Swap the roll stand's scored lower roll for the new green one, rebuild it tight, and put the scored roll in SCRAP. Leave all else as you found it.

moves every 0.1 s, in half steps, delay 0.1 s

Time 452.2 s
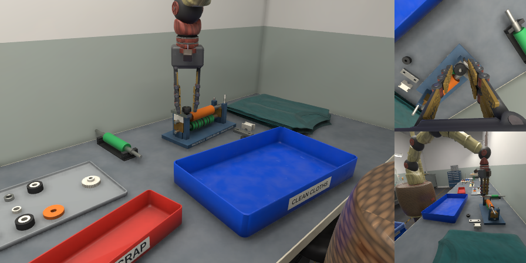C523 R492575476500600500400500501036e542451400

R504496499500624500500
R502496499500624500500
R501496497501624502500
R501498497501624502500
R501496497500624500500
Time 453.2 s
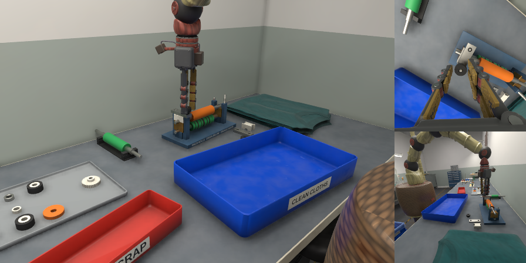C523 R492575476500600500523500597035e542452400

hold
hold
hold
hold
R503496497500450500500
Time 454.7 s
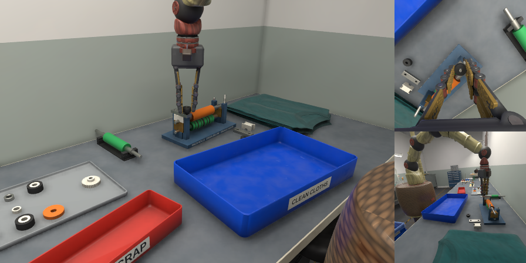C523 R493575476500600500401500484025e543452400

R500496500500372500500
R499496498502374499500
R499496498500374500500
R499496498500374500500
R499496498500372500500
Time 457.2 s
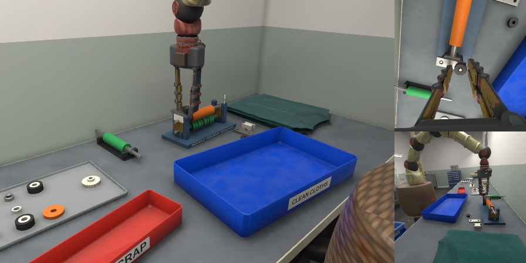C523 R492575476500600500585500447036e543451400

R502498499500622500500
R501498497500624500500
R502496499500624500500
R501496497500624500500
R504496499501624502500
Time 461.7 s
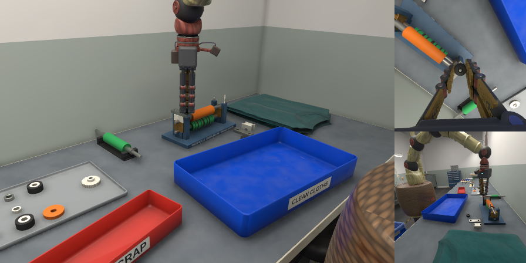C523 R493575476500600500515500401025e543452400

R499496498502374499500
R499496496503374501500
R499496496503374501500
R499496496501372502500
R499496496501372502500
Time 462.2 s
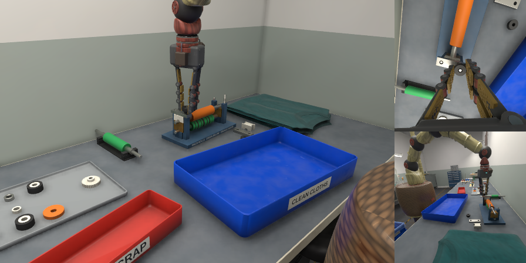C523 R492575476500600500595500469025e542452400

R501496496501380502511
R501496496501422502500
R501496496501466502500
R501496496501496502500
R501496496500508500500
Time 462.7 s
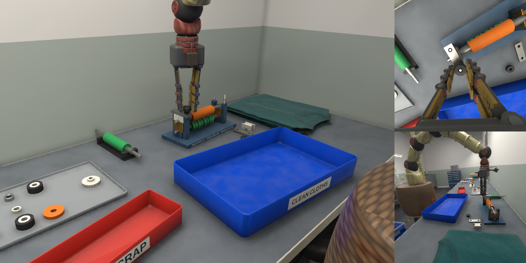C523 R492575476500600500593500537029e543452400

R502496499500512500500
R502496499500520500500
R502496499501556502500
R502496499500596500500
R502496499500620500500
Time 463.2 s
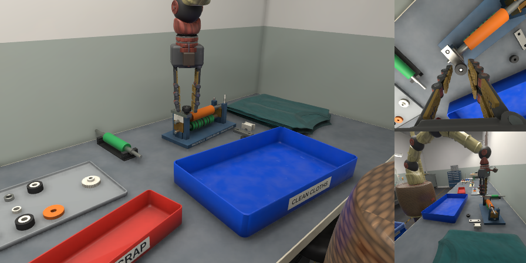C523 R492575476500600500600500509037e543451400

R502496499500624500500
R504498499501624502500
R504496499500624500500
R504496499500624500500
R502496499500622500500
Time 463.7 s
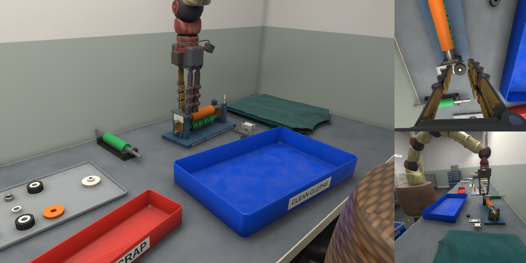C523 R492575476500600500554500416037e543451400

R501498497500622500500
R501496497500624500500
R501496497501624502500
R504496499501624502500
R504496499500624500500
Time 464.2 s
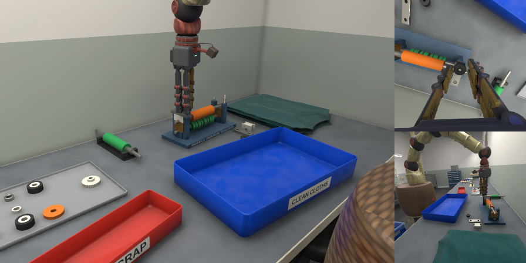C523 R492575476500600500452500412037e543451400

R502496499498624501500
R501498497498624501500
R501498497500624500500
R501496497500622500500
R501496497501622502500
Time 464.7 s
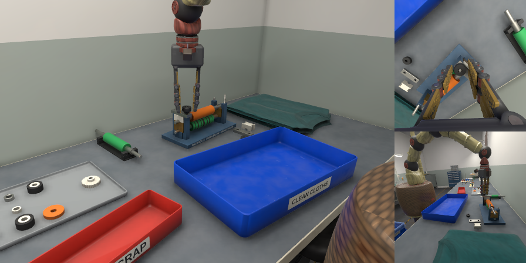C523 R492575476500600500400500502037e543452400

R504496499501624502500
R503496497500624500500
R502496499500624500500
R499496498500624500500
R500496500500624500500
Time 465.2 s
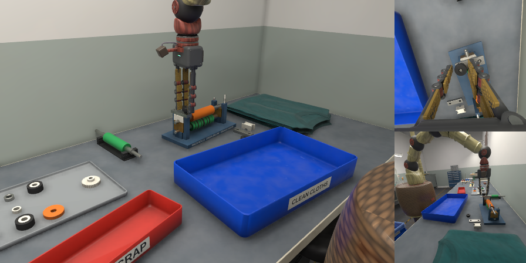C523 R492575476500600500455500589037e543451400

R501496497500616500480
R501496497501580502500
R501496497501542502500
R502496499
hold
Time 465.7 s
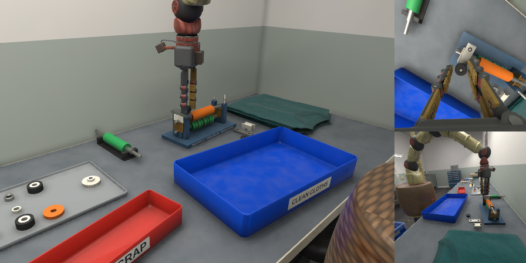C523 R492575476500600500524500597036e543451400

hold
hold
hold
hold
hold
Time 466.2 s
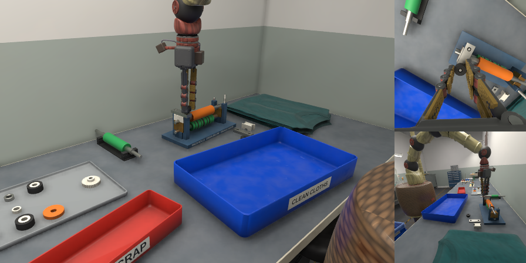C523 R492575476500600500524500597026e543451400

R501496497500452500500
R503496497500402500500
R503496497500376500500
R503496497500374500500
R503496497500372500500
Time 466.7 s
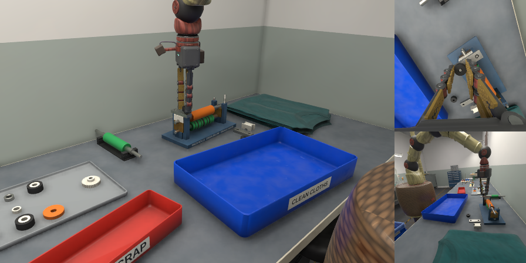C523 R492575476500600500461500592025e543451400

R501496497502372499500
R501496497502374499500
R501496497502374499500
R502496499500374500500
R502496499500372500500
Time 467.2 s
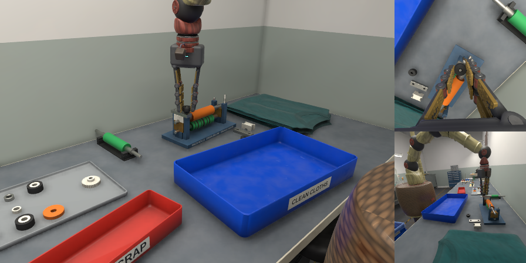C523 R492575476500600500400500506025e543451400

R502496499500372500500
R502496499500374500500
R499496498500374500500
R499496498502374499500
R499496498502374499500
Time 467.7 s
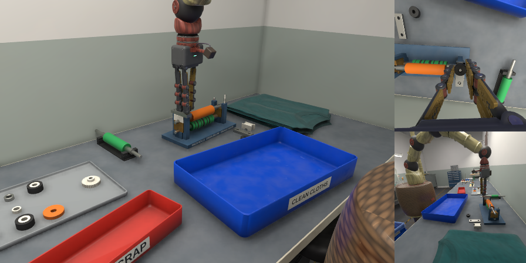C523 R493575476500600500451500413025e543452400

R499496498500374500500
R499496498500372500500
R499496498501372502500
R499496498501372502500
R499496496502374499500
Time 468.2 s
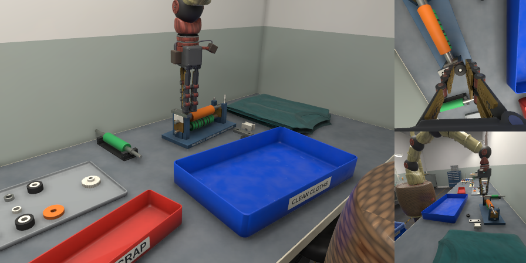C523 R493575476500600500556500417025e543452400

R499496496502374499500
R499496496501374502500
R501496496501372502500
R501496496500380500511
R501496496500420500500
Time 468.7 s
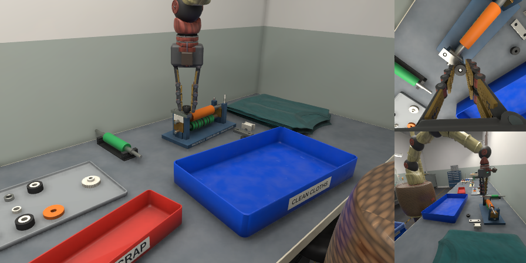C523 R492575476500600500599500513025e543451400

R501496496500466500500
R501496497500498500500
R502496499500508500500
R502498499501512502500
R502498499501520502500
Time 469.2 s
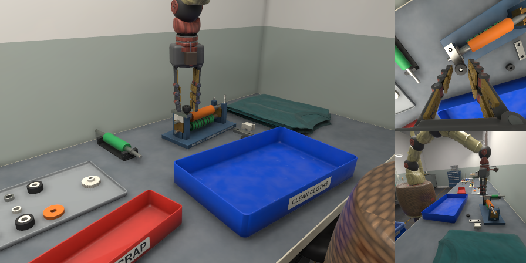C523 R492574476500600500594500534036e542451400

R504496499500556500500
R502496499500596500500
R501496497500618500500
R501496497500624500500
R502496499501624502500
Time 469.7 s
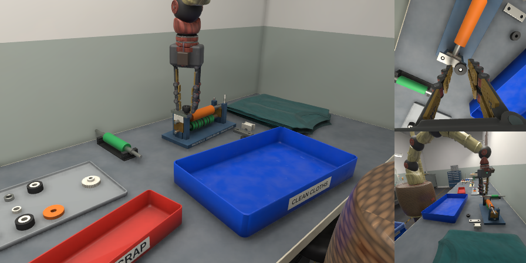C523 R492575476500600500594500467036e543451400

R502496499501624502500
R504496499498624501500
R504496499498624501500
R502498499500624500500
R502498499500622500500
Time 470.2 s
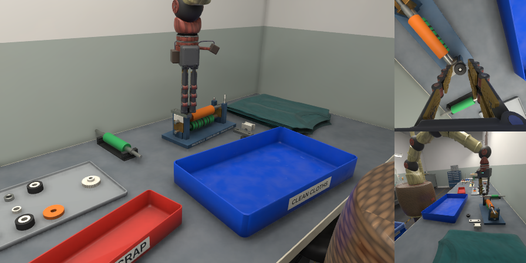C523 R492575476500600500514500401036e543451400

R501496497500622500500
R503496497500624500500
R503496497500624500500
R504496499500624500500
R502496499501624502500
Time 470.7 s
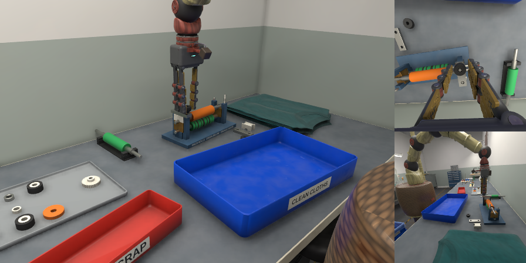C523 R492575476500600500419500441036e543451400

R501496497501624502500
R501496497500624500500
R501496497498624501500
R502498499500622500500
R502498499500622500500
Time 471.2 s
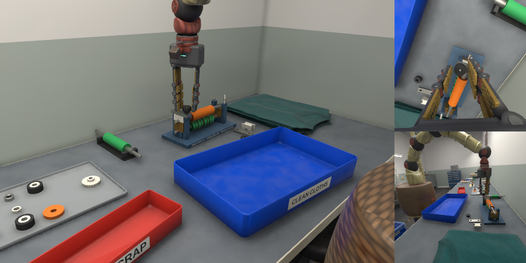C523 R492574476500600500410500544036e543451400

R501496497501624502500
R501496497501624502500
R501496497500624500500
R502496499500616500480
R502496499500582500500
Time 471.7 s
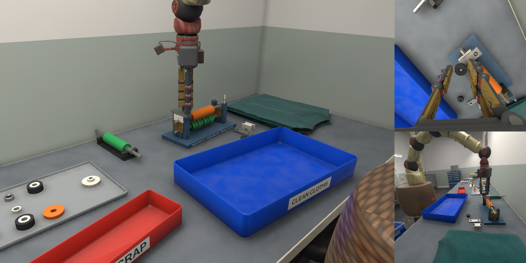C523 R492575476500600500496500600036e543451400

R502496499501542502500
hold
hold
R501496497500500500500
hold
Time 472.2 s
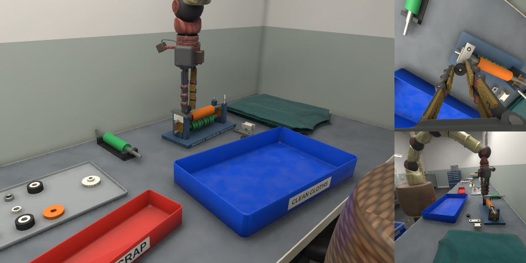C523 R492575476500600500524500597026e543451400

hold
hold
hold
R503496497500450500500
R503496497500402500500
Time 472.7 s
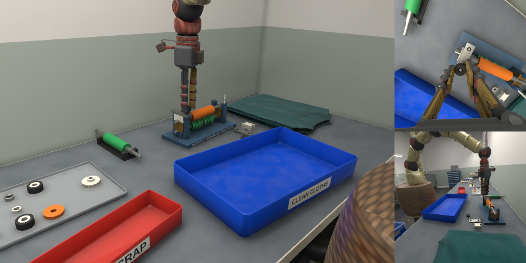C523 R492575476500600500522500597025e543451400

R503496497500376500500
R503496497500372500500
R503496497502372499500
R501494497502374499500
R501494497502374499500
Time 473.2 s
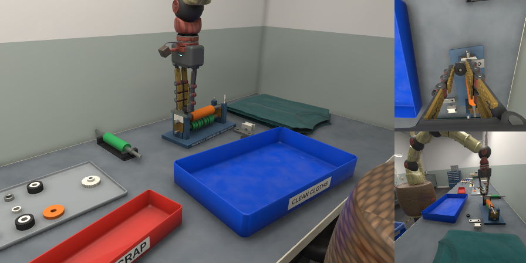C523 R492574476500600500425500566025e543451400

R502494499500372500500
R502494499500372500500
R502494499500374500500
R502494499502374499500
R500494500502374499500
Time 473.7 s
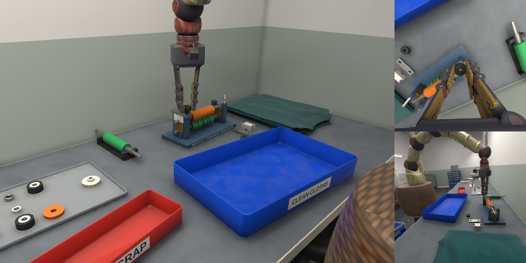C523 R493574476500600500407500462025e543451400

R500494500500374500500
R499492498500374500500
R499492498502372499500
R499492498500372500500
R499492498500372500500
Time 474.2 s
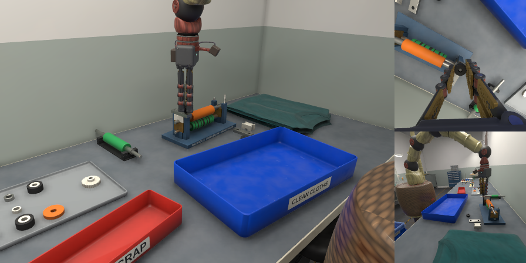C523 R493574476500600500493500400025e543451400

R499492498503374501500
R499492498501374502500
R499492496500374500500
R501492496502372499500
R501496496502372499500
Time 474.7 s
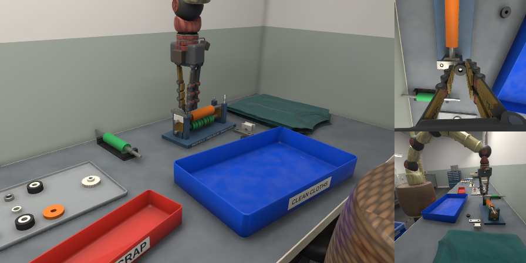C523 R492574476500600500586500449025e543451400

R501496497500374500500
R501498497498382501500
R501498497498422501500
R501498497500468500500
hold
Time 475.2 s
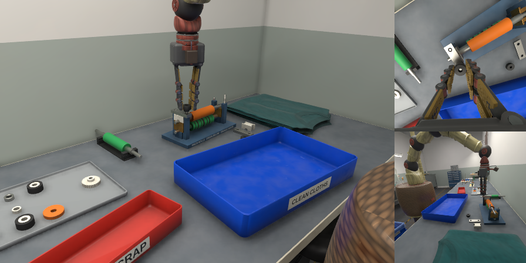C523 R492574476500600500593500536025e543451400

hold
R503472497
R505452496500504500500
R511442496500518500500
R523456494500538500500
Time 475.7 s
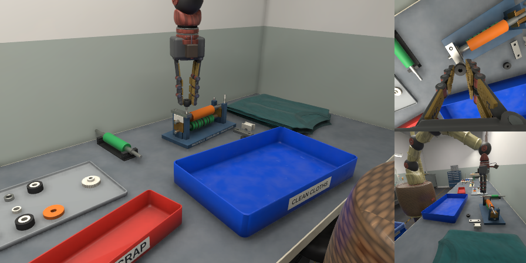C523 R492568476500600500594500534025e544448398

R534474494498564501500
R540488494498582501500
R545496494500592500500
R546496492500594500500
R545496490500594500500
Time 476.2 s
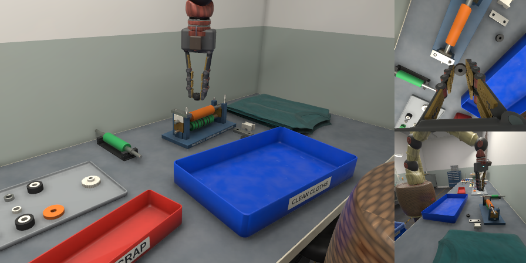C523 R501564475500600500596500471025e549442396

R547496489499594498500
R546496492499592498500
R544496493500592500500
R546496492500594500500
R548498491500594500500
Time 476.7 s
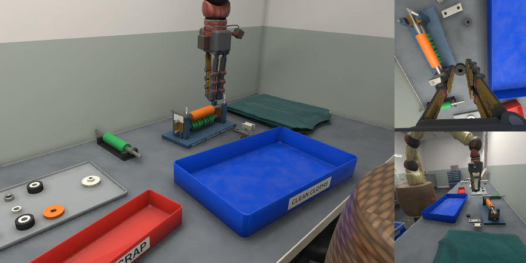C523 R513564473500600500545500410025e554438394

R546496492500594500500
R543498491500594500500
R542500491500594500500
R537508491500592500500
R534516494500578500500
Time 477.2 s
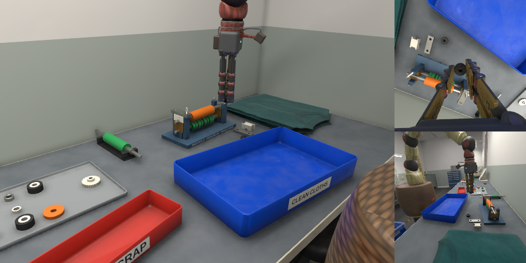C523 R524564471500600501464500407025e560435393

R528528494497558499500
R519556495500532500500
R511586496500512500500
R507608495
R504612499
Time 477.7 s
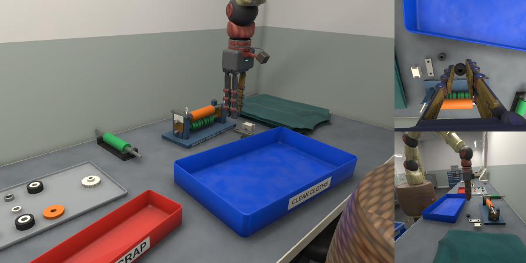C523 R529579470500600499434500425025e561439396

R501600497503500501500
R501582496
R501554497
R501532497
R501512497
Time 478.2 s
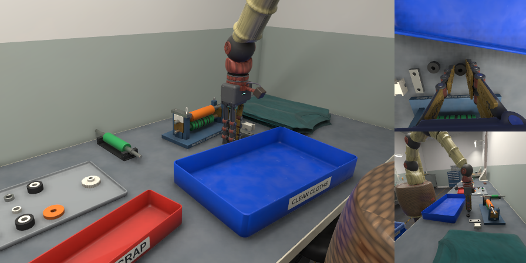C523 R529601470500600500434500425025e558454405

hold
hold
R499498498500500500517
hold
hold
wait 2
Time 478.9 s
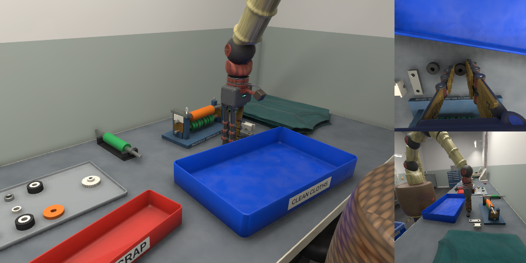C523 R529601470500600500434500425025e558454405

R501496497
hold
hold
hold
hold
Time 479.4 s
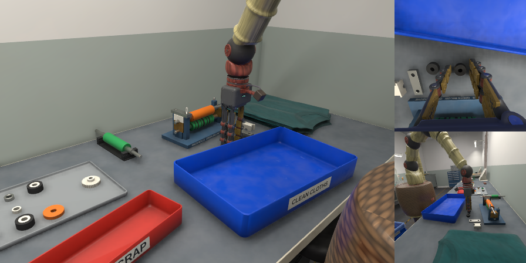C523 R529601470500600500434500425043e558454405

R499470498
R499440498
R499404498500500500500
R502386495
R501374497
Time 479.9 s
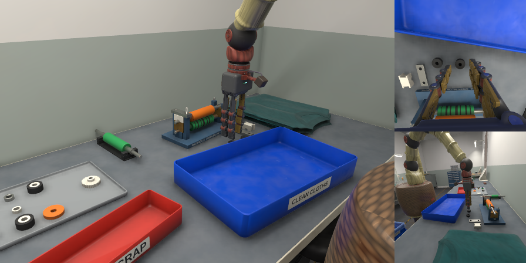C523 R529589470500600500434500425043e559447402

R498378501500500500494
R481404505
R458436509
R423470517
R396488523
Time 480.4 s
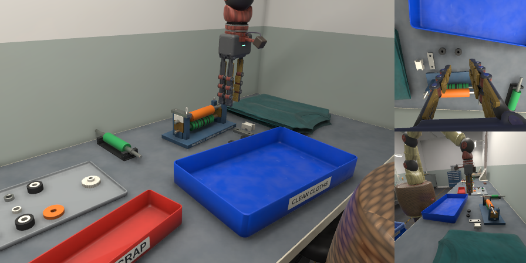C523 R524565471500600500434500425042e561435393

R380496526
R380498526500500500500
R389500523
R403506520
R436518512
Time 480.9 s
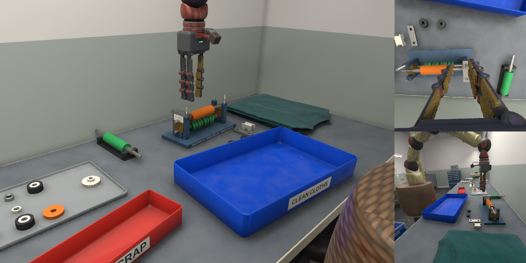C523 R495566478501600499434500425037e546447399

R469530507
R492522501
R500506500
hold
hold
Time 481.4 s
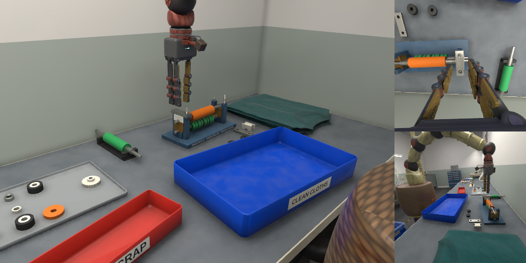C523 R488570480500600500434500425037e541454401

hold
R502516499
R502532499
R504542499
R503532501501500502476
